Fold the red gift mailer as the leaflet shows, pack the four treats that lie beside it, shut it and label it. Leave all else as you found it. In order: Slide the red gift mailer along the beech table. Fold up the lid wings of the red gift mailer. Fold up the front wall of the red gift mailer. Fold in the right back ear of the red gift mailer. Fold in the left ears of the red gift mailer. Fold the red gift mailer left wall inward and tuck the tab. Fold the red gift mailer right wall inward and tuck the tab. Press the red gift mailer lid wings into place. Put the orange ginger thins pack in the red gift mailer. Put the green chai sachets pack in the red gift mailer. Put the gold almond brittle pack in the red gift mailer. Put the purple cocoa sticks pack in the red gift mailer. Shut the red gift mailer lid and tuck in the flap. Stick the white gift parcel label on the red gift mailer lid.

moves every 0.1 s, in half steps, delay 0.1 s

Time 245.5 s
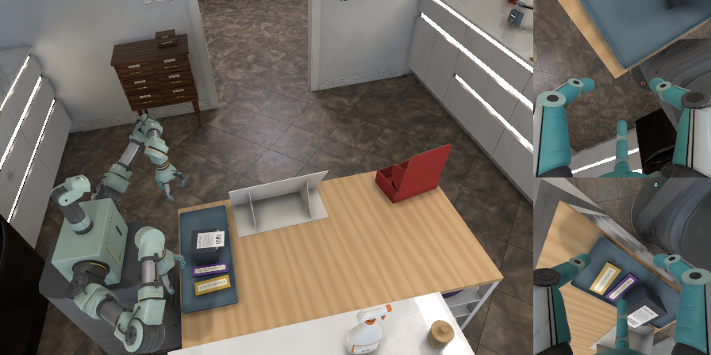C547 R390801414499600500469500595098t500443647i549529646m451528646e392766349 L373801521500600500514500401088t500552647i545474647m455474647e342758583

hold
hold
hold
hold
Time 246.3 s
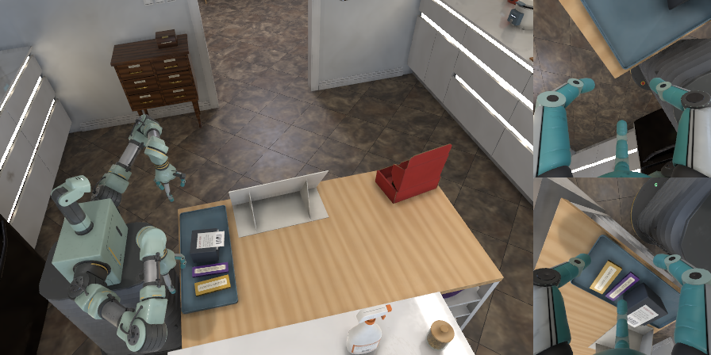C547 R390801414499600500468500595098t500443647i549529646m451528646e393766349 L372801521500600500515500401088t500552647i545474647m455474647e342758583

R576524538500508500500t500504500i495497500m505497500 Lt500506500i506497500m494497500
R611536553500510500500t500502500i498499500m502499500
R618544556500510497500t500504500i494496500m506496500 L500498500
R605562550500508497500t500499500i501500500m499501500
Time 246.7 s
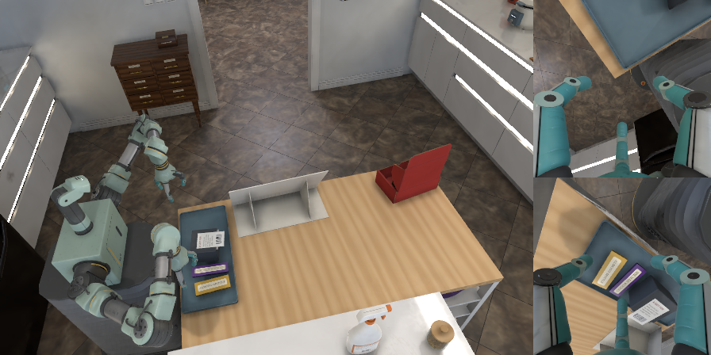C547 R402805420499600500472500596091t500446647i546527646m454527646e396768353 L372801521500600500515500401099t500558647i550471647m450471647e342758583

R583576542500508497500t500499500
R551562524
R525536511i502501500
Rm499500500
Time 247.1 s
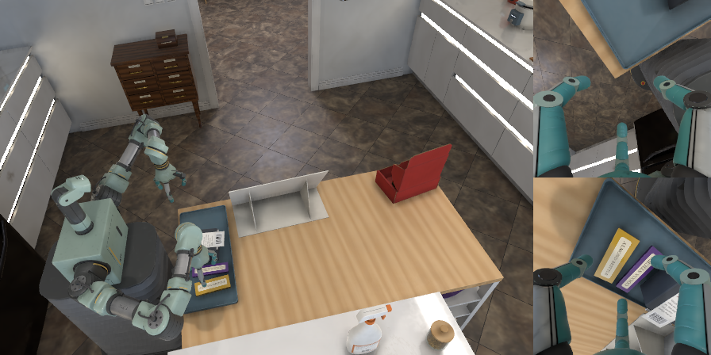C547 R416816427499600499476500597092t500445647i546527646m453527646e402773360 L372801521500600500515500401100t500558647i550471647m450471647e342758583

hold
hold
hold
R501532501
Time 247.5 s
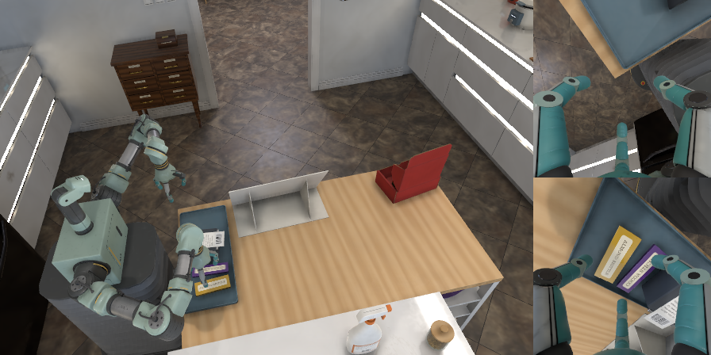C547 R416817427500600500476500597093t500445647i547527646m453527646e402775361 L372801521500600500515500401100t500558647i550471647m450471647e342758583

R504568501501500499500
R503594500
R501594499
R499576499
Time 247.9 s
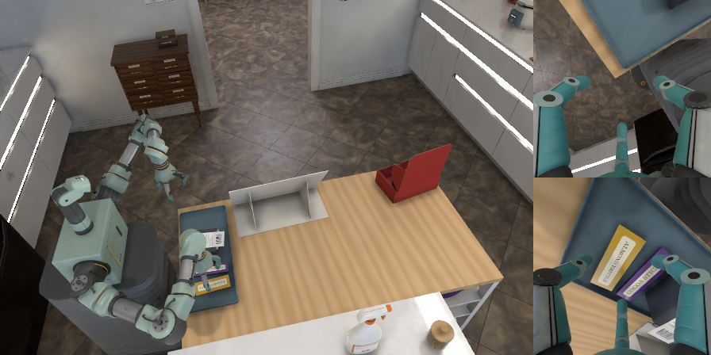C547 R417828427500600500476500597093t500445647i547527646m453527646e403780360 L372801521500600500515500401100t500558647i550471647m450471647e342758583

R499558499500502500500
R498538496
R498524493
R501512490
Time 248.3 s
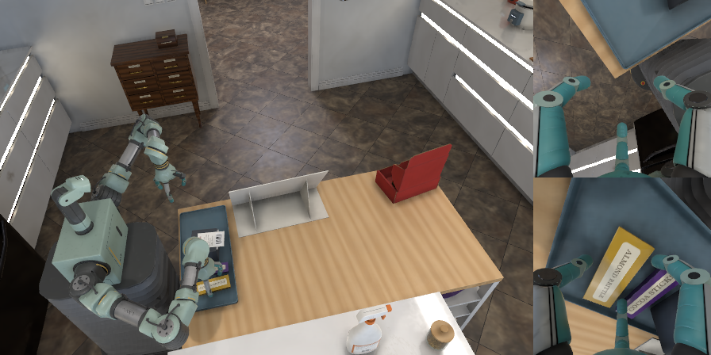C547 R417838427500600500476500597093t500445647i547527646m453527646e403788359 L372801521500600500515500401100t500558647i550471647m450471647e342758583

R501508490
R499504492
hold
hold
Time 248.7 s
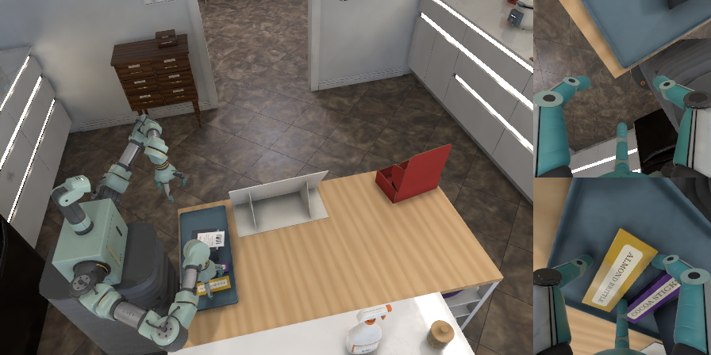C547 R418840426500600500476500597093t500445647i547527646m453527646e403790358 L372801521500600500515500401100t500558647i550471647m450471647e342758583

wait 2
Rt500504500i496498500m504498500
R497498500t500512500i489494500m511494500
R499498501
R497498503t500511500i490494500m510494500
R497496503500502500500t500503500i497498500m503498500
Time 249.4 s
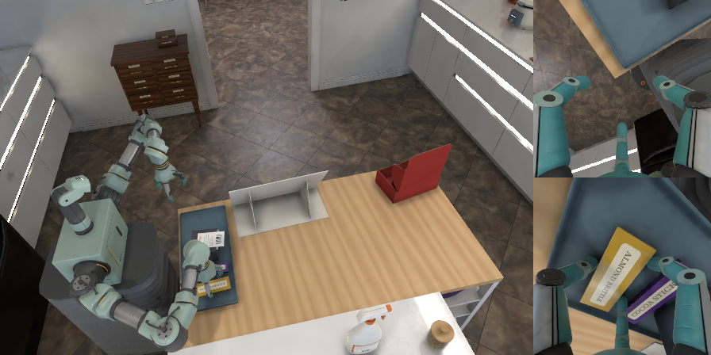C547 R417840426500600500476500597076t500454647i540523647m460524647e403790358 L372801521500600500515500401100t500558647i550471647m450471647e342758583

Rt500511498i489492498m511492498
Rt500519495i480487494m520487494
R499498501t500522494i478485492m522485492
R497498500t500526493i481483492m520483492
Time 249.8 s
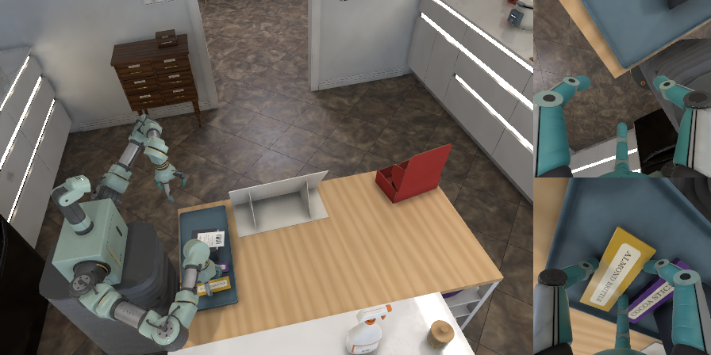C547 R417840426500600500477500597066t500455647i532522646m468522646e403790358 L372801521500600500515500401100t500558647i550471647m450471647e342758583

Rt500527493i489483495m511483495
Rt500525494i487485495m513485495
hold
hold
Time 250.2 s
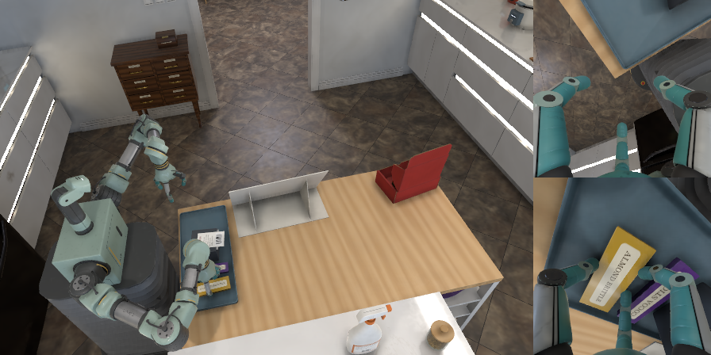C547 R417840426500600500477500597056t500455647i523521644m476521644e403790358 L372801521500600500515500401100t500558647i550471647m450471647e342758583

hold
R499482499 L519498461
R497464495 L541500424503500500500
R490430478 L557502393504500501500
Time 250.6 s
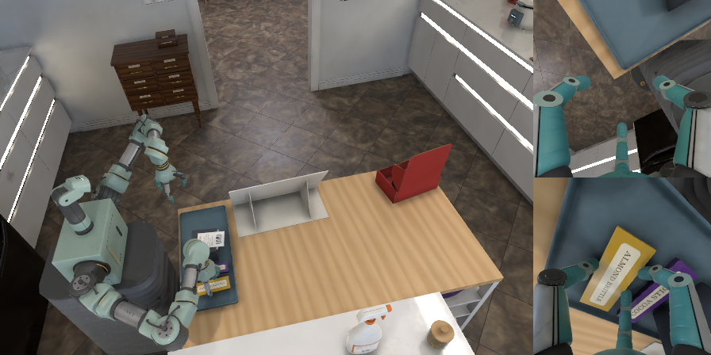C547 R417839426500600500477500597055t500455647i523521644m477521644e403790358 L374801519500600500515500401100t500558647i550471647m450471647e343758582

R480406459500496500500 L564502383506500500500
R471394442501482499500 L562502381506500500500
R464400439500466500500 L559500382
R464422439500446500500 L559502384503502500500
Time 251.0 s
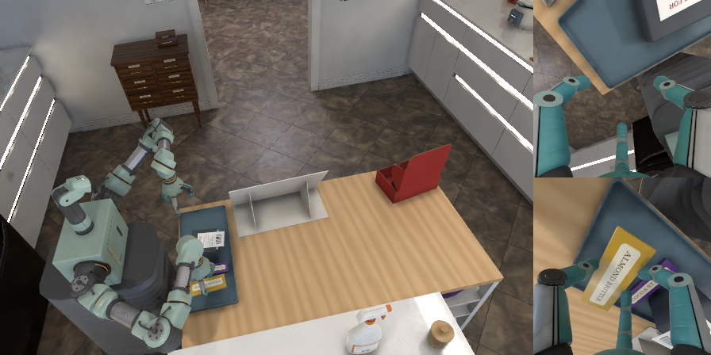C547 R415824420500600500472500596055t500455647i523521644m478521644e400781354 L385802500499600503515503401101t500558647i550471647m450471647e361753567

R465446443500434500500 L562502384503502500500
R467462447500426500500 L564504385
R467468447500422500500 L562502384503500500500
R467468450499422501500 L561502386504500498500
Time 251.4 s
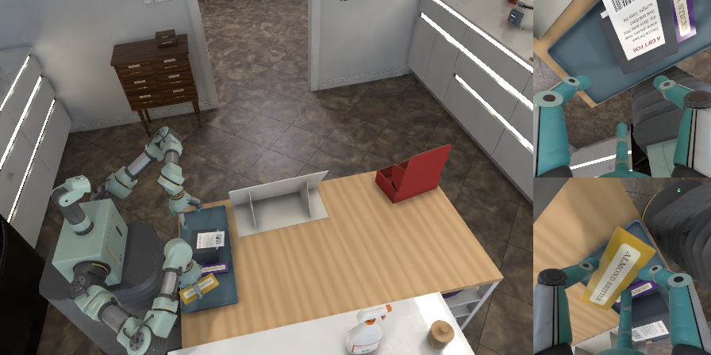C547 R409815410500600501439500580054t500455647i522521644m478521644e392773345 L395802481499600505514505401101t500558647i550471647m450471647e375750547

R466468448499422501500 L561502386504500498500
R467468450497422500500t500524494i491485494m507487495 L561502386504500498500
R467468450499422499500i492485495m505488496 L561504388504500498500
R467466450500422500500t500523494i493485495 L558516391
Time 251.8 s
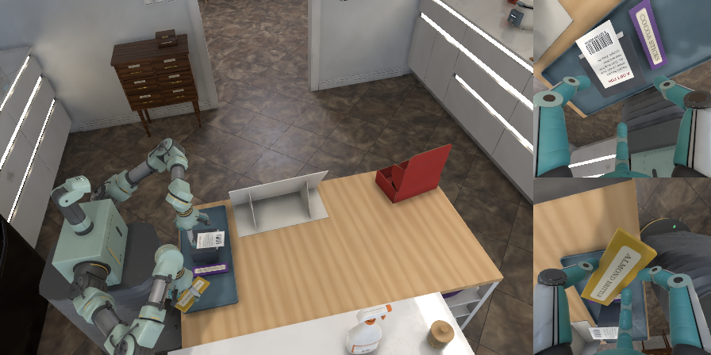C547 R404811401500600500411500545052t500455647i521522644m481520644e385770337 L406803461498600508514508401101t500558647i550471647m450471647e383749526

R466468451500422500500t500522495m504488497 L555534399503502500500
R467468450500422500500i494486496 L542568422
R467470452500426500500 L528588450
R475476468500448500500 L511574478
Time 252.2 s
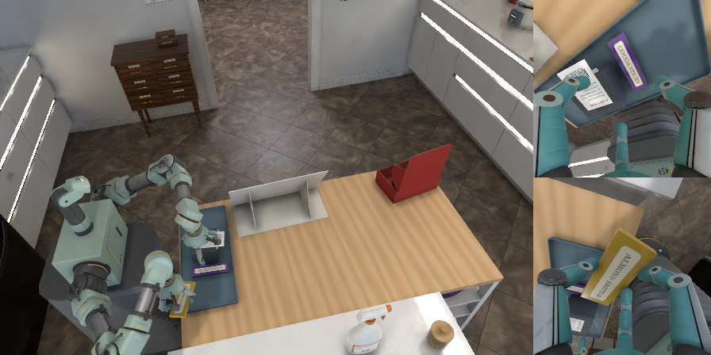C547 R399806392500600501400500502052t500455647i521522644m481520644e376767331 L415810445498599510514511401101t500558647i550471647m450471647e387752505

L502542494500500497500
R494492498497490500500 L497512500
hold
hold
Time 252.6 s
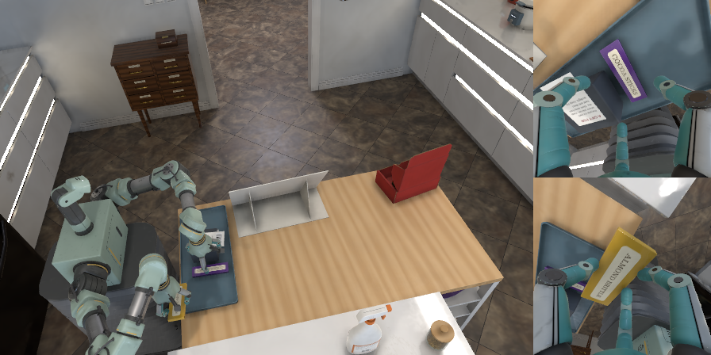C547 R397804389500600500401500484052t500455647i521522644m481520644e372766328 L416818444499599511514511401101t500558647i550471647m450471647e389758503

hold
Ri494485496m503488497
R497498503501500499500
R498496506 L498496506
hold
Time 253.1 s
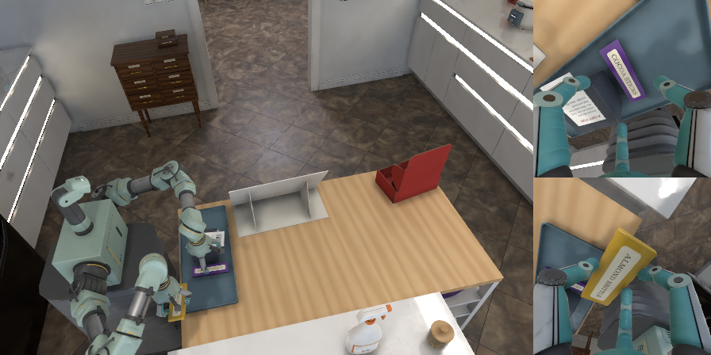C547 R397804389500600500401500484052t500455647i521522644m481519644e372766328 L416818443499599510514511401101t500558647i550471647m450471647e389758502

hold
hold
Ri495484496
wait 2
L497532500500502500500
L499566499500504500500
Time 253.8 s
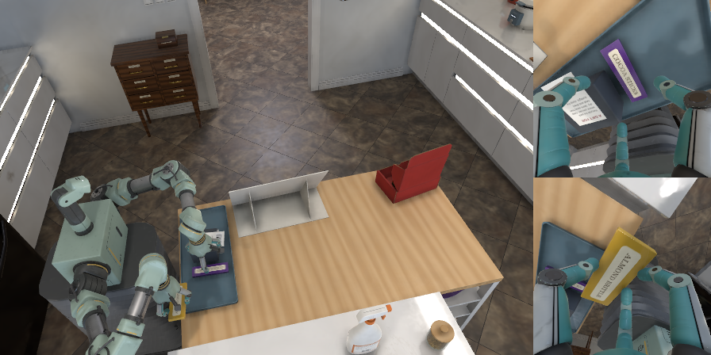C547 R397804389500600500401500484052t500455647i521522644m481519644e372766328 L416818444499599510514511401101t500558647i550471647m450471647e389758503

L497592497500506500500
L499592499e523570499
L497578500
L496560502497500500500
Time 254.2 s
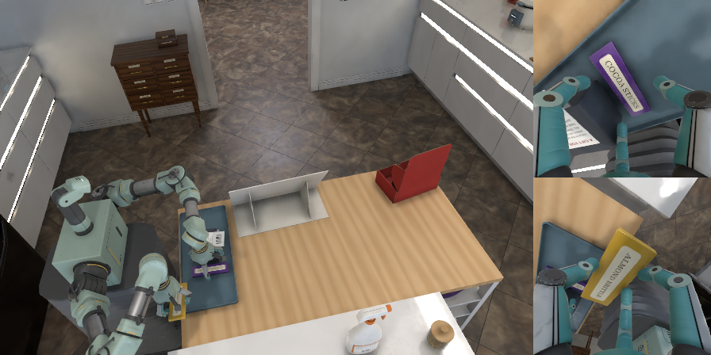C547 R397804389500600500401500484052t500455647i521522644m481519644e372766328 L416832443499599511511511401101t500558647i550471647m450471647e392766503

L496536502
hold
Ri495483496m503487497
L499498501
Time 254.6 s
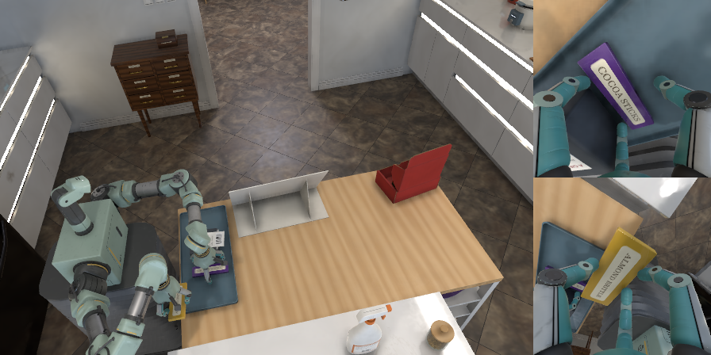C547 R397804389500600500401500484052t500455647i521522644m481519644e372766328 L416839443499600510511510401101t500558647i550471647m450471647e394772504

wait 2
L499498499497502500500t500490500i494504500m507504500
L498498493494502498500t500486500i490506500m510506500
L498500490491500498500m510506500
L498502490489500498500i490506500m510506500
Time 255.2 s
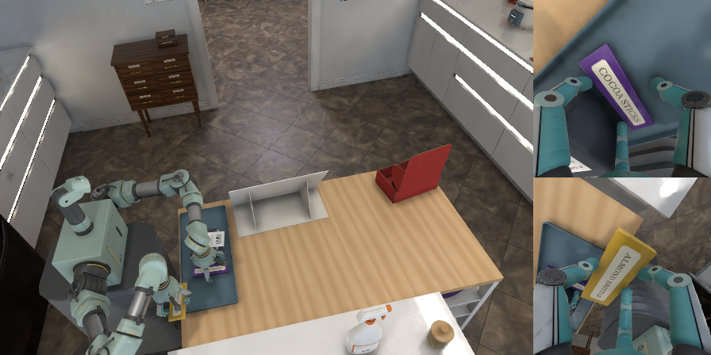C547 R397804389500600500401500484052t500455647i522521644m481519644e372766328 L416839443499600508511509401088t500550647i546473647m454474647e394772504

L498504490487500499500t500489500i490506500m510506500
L499502492487500499500t500489500i490506500m510506500
L500500494t500488500i489506500m510506500
L500498497496500499500t500498499i498501499m501501499
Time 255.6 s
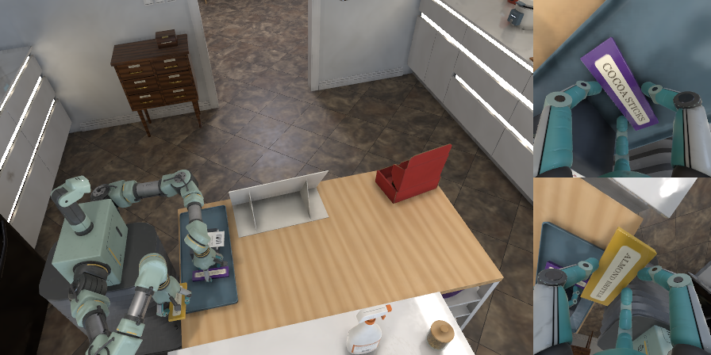C547 R397804389500600500401500484052t500455647i522521644m481519644e372766328 L416840441500600502511502401063t500538647i535480647m466480647e395775506

Ri495482495m502487497 Lt500491497i491507497m508506497
L497498500t500483494i483513493m517512493
Lt500478492i478516490m523516490
L496498502i483515492m519516492
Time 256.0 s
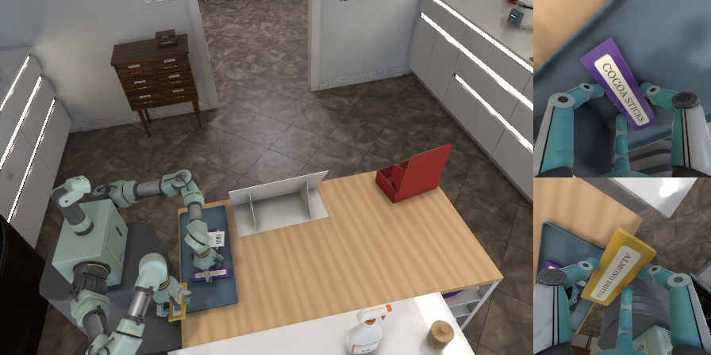C547 R397804389500600500401500484052t500455647i522521644m481519644e372766328 L417840440500600500511500401055t500537647i528481646m471481645e395776507

Lt500475491i489516494m511516494
Lt500476492i496516497m504516497
Li498516497m501517497
Li498517496
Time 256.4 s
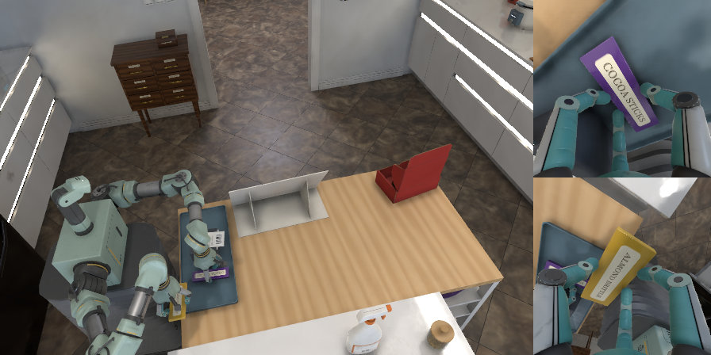C547 R397804389500600500401500484052t500455647i522521644m481519644e372766328 L417840440500600500511500401042t500538647i518483643m482483643e395776507

Li489513493m511513493
hold
Rt500523495i494482495m501486497
hold
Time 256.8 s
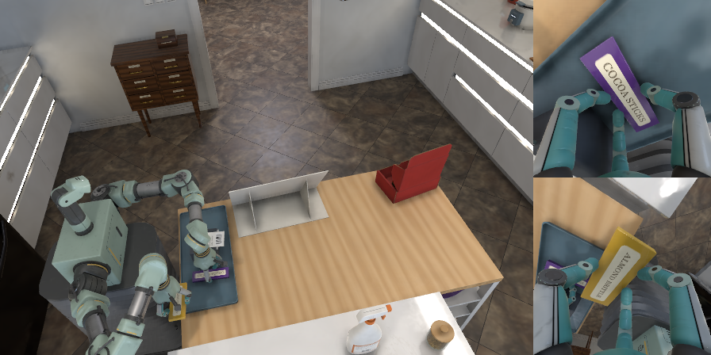C547 R397804389500600500401500484052t500455647i522521644m481519644e372766328 L417840440500600500511500401042t500538647i518483643m483483643e395776507

hold
L497480500
L494458498
L488418495
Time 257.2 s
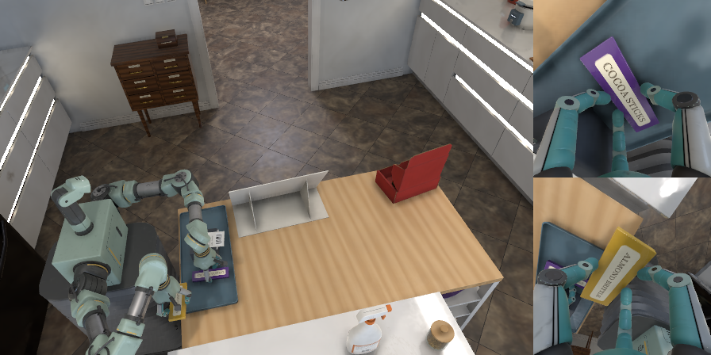C547 R397804389500600500401500484052t500454647i522521644m481519644e372766328 L417839440500600500511500401042t500538647i517483643m483483643e395775507

L478386494
L472362499500496500500
L465360509500490500500
L457386540500470500500
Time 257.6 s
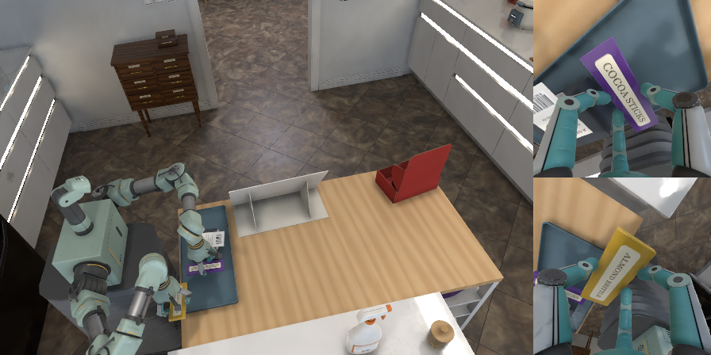C547 R397804389500600500401500484052t500454647i522521644m481519644e372766328 L414821439500600500511500401042t500538647i517483643m483483643e392765506

L449418570500448500500e480460571
L444450597500430500500
L442464609500422500500
L440472610500418500500
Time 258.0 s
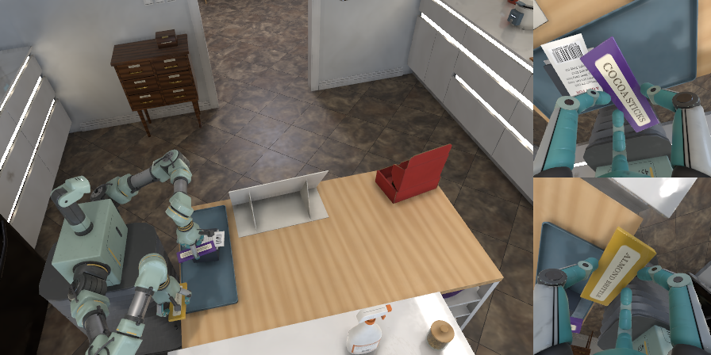C547 R397804389500600500401500484052t500454647i522521644m481519644e372766328 L406807450500600500540500408042t500538647i517483643m483483643e388755516

L440474610500418500500
L438476613500418500500
L436478617500418503500
L436484624500420503500
